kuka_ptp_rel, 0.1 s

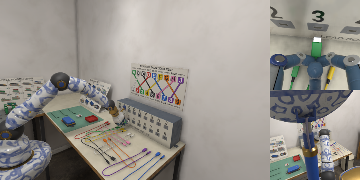R joints 27 39 14 91 19 18 79, 696 -134 32, 59 6 -80, -31 -90 -30, 9, tips 0 -8 133, 7 7 133, 18 -10 96. Torso joints 425. Base. Camera 25 -870 561, 70 67 -24, 70 -71 6

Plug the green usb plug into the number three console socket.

PTP_REL {A1 -0.51, A2 0.46, A3 -0.41, A4 -0.86, A5 -0.10, A6 0.33, A7 0.32}
GRIP(0.0)
